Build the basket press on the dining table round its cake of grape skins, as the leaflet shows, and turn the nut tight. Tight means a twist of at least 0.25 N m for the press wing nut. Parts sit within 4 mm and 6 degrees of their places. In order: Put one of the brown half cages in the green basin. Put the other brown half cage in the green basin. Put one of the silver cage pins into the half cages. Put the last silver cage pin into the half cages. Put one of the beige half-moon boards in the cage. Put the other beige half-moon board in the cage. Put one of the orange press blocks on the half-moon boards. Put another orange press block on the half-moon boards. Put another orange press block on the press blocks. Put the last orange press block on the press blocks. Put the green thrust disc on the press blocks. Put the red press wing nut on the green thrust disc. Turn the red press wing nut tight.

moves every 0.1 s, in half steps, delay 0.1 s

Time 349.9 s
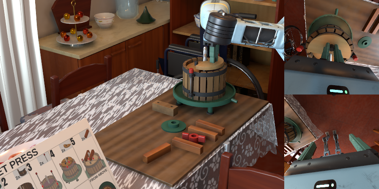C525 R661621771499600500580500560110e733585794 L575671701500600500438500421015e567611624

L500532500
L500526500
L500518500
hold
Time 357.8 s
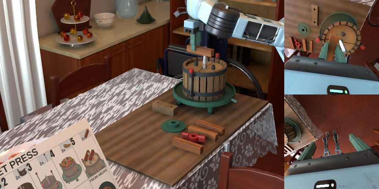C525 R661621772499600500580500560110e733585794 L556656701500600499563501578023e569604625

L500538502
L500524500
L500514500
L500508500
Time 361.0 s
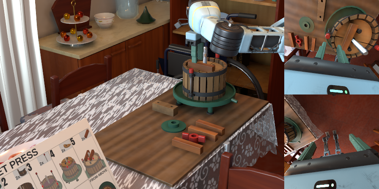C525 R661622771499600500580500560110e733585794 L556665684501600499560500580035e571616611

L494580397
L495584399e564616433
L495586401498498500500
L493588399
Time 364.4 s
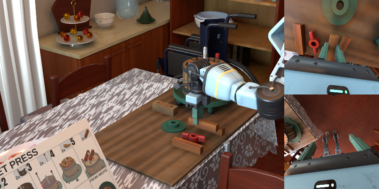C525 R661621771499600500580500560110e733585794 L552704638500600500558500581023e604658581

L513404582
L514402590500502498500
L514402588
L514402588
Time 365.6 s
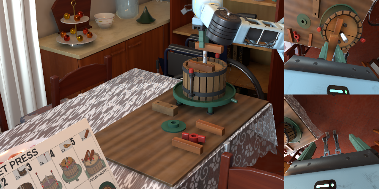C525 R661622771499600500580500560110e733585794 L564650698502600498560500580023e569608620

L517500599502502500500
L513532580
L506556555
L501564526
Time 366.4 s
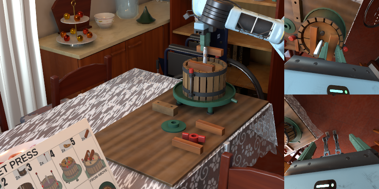C525 R661622771499600500580500560110e733586794 L568664719502600499561499580023e567602642

L500510500
hold
hold
hold
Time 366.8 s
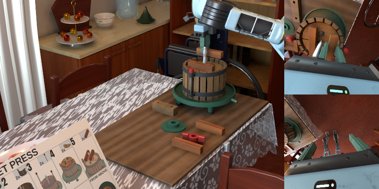C525 R661621771499600500580500560110e733585794 L568666719502600499561499580023e566602642

L497516494498502498500
L493534489
L493542489498500498500
L495540491
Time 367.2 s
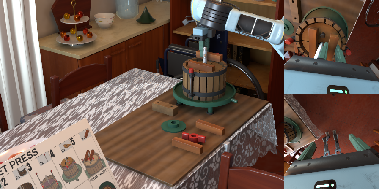C525 R661622771499600500580500560110e733585794 L567670717503600498561500579023e566604642

L496530496
L500520498
L502510500
hold
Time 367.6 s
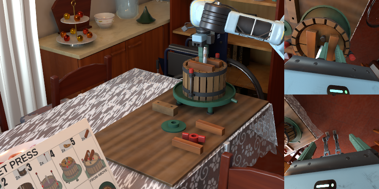C525 R661621771499600500580500560110e733585794 L567676717503600498561500579023e565606642

hold
L500504500498500500510
L500504500500500500508
L500502500500500498500
hold
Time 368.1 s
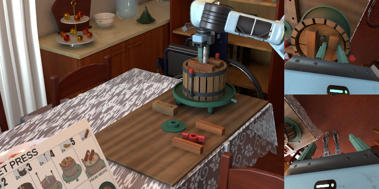C525 R661622771499600500580500560110e733586794 L567677717503600498561500579031e565606642

L500494500
L500476500
L500450502
L500418502
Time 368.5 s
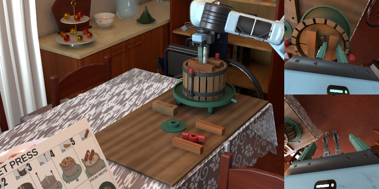C525 R661622771499600500580500560110e733585794 L566674717504600498561499579031e565606641

L500400496500500500515e509474489
L500414480
L497442457
L493474423500502500500
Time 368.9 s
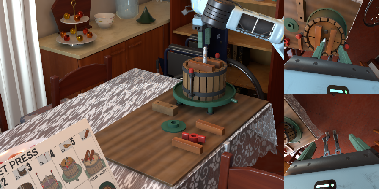C525 R661621771499600500580500560110e733585794 L566656715503600498561499579046e567601638

L492498394
L493530386500502500500
L494556393
L494576397498502502500
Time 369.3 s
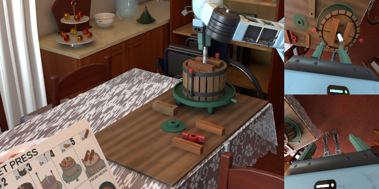C525 R661621771499600500580500560110e733585794 L564655695503600499562499579046e569609619

L493584401
L495592403500502500500
L497598407
L496602413e568592433
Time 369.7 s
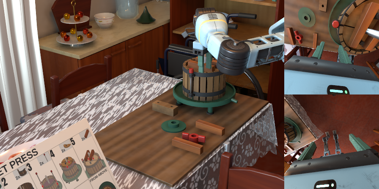C525 R661622771499600500580500560110e733585794 L563672673502600499563499578046e577632600

L495604419e571574442
L495602421498502502500e574562448
L496598425e571550456
L497578441
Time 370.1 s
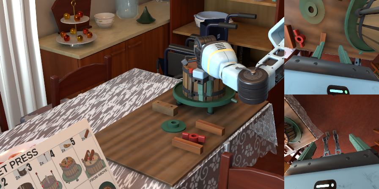C525 R661622771499600500580500560110e733585794 L561695655502600499564499577046e592650586

L499562458
L498538480
L499526492
L500516498
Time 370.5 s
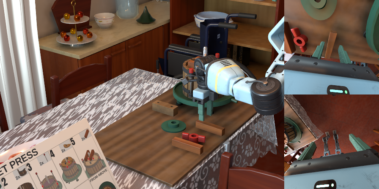C525 R661621771499600500580500560110e733585794 L561708646502600499564500577046e601655581

L500510500
hold
hold
hold
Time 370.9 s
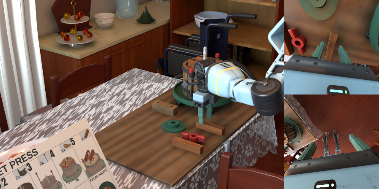C525 R661621771499600500580500560110e733585794 L561711646502600499564500577046e601655581

hold
L498512502502502500500
L498524502
L498528502502500502500
L500526500
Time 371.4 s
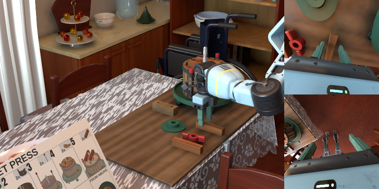C525 R661622771499600500580500560110e733585794 L560714646502600500564499576046e601655581

L500516500
hold
hold
L500500500500500500467
hold
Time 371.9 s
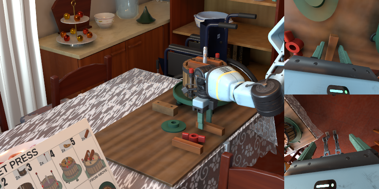C525 R661621771499600500580500560110e733585794 L560717646501600500564500577046e602656581

hold
hold
hold
hold
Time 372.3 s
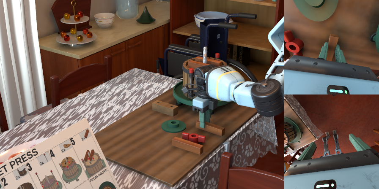C525 R661621771499600500580500560110e733585794 L560717646501600500564500577023e602656581

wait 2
L500476502500498500500
L501448510500492500500
L507422531500474498500
L510404551500454498500
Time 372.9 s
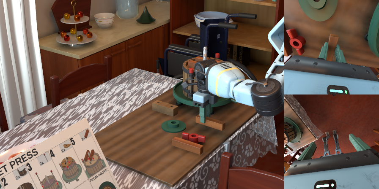C525 R661621771499600500580500560110e733585794 L561709647501600500560499580023e601656581

L511392566498440500500e436462535
L512390570498436500500e429448540
L514388572500434500500e428432546
L514388574500432498500e430420552
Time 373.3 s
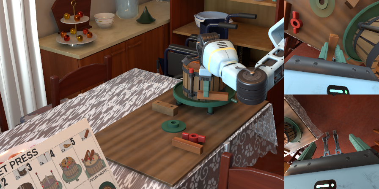C525 R661621771499600500580500560110e733585794 L563686661500600500521500598023e589649589

L513392578500428498500
L513400582500424500500
L514418586500422500500
L516436588500420500500
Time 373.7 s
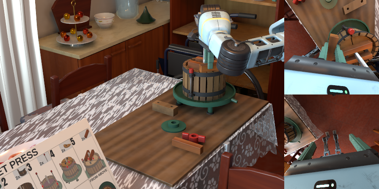C525 R661621771499600500580500560110e733585794 L567664678500600499467501595023e575629602

L515454580500426500500
L512470568500436500500e485438561
L507502545502456498500
L503528527502476498500
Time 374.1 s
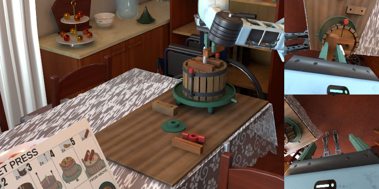C525 R661622772499600500580500560110e733585794 L570656694501600499426501567023e570609617

L501534508
L500526502500498500500
L500516500
L500510500
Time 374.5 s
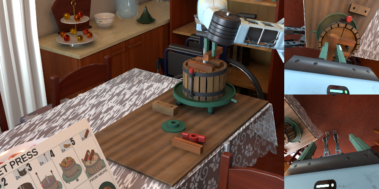C525 R661621771499600500580500560110e733585794 L570662696501600499421502562023e569609619

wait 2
L500500500
hold
L500502500
L496508504502500502500
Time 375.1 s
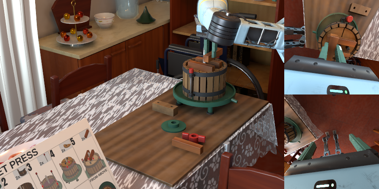C525 R661621771499600500580500560110e733585794 L570663696501600499421502562023e569609619

L491516505502500504500
L491522505
L493522505
L496516504
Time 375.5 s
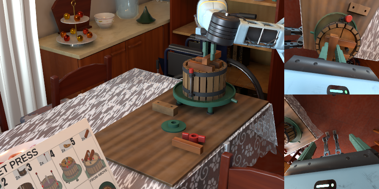C525 R661621771499600500580500560110e733585794 L569666697500600500421500562023e569610620

L498510502
L500504500
hold
hold
hold
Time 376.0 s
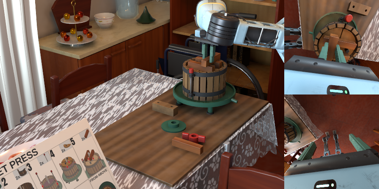C525 R661621771499600500580500560110e733585794 L569668698500600500421500562023e569610620

L500500500500500500510
L500500500500500500508
hold
hold
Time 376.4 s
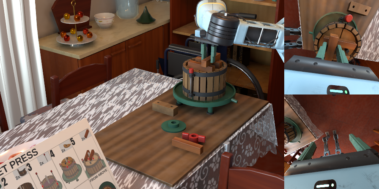C525 R661621771499600500580500560110e733585794 L569668698500600500421500562031e568610620

L500488500
L500468500
L500444500
L500430496500502500500
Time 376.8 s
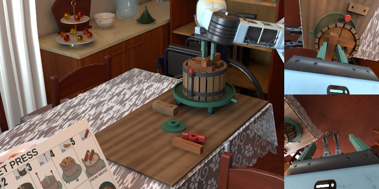C525 R661622771499600500580500560110e733586794 L569664698500600500421500562031e569609620

L496442485500508500504
L486476468498516500500
L476514447498528500500
L466540424500540498500
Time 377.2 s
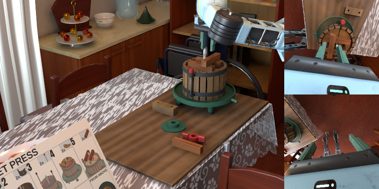C525 R661622772499600500580500560110e733585794 L567655693500600500427500568035e570608617

L460556409500548498500
L457566402498552500500
L457568402498554502500e540604436
L457568400498554500500e549596441
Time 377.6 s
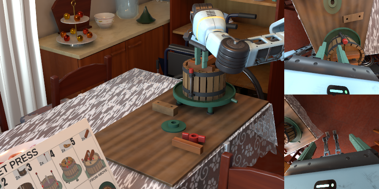C525 R661621771499600500580500560110e733586794 L557667674500600500456500590035e575627603

L455568398498552500500
L455568400500552500500
L455568400500554500500e555546458
L455568398498554502500e553526460
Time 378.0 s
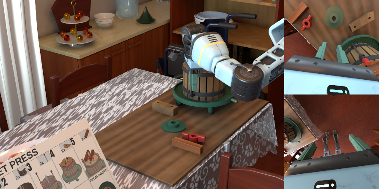C525 R661621771499600500580500560110e733586794 L548681653501600501494499600035e586647591

L455566398498552502500
L455568398500552502500
L455566400500552502500
L456562406498550502500
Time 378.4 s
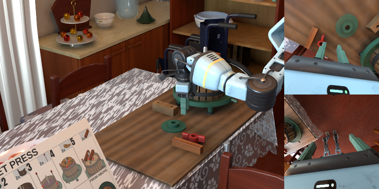C525 R661622771499600500580500560110e733585794 L538696631501600500533499594035e596653584

L464552423498540502500
L474540445500528500500
L484530466500518500500
L492524485
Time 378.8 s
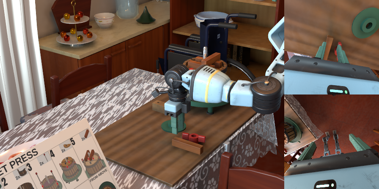C525 R661621771499600500580500560110e733585794 L531706617502600500557499582035e599654582

L496516496498502502500
L498510500
L500506500
hold
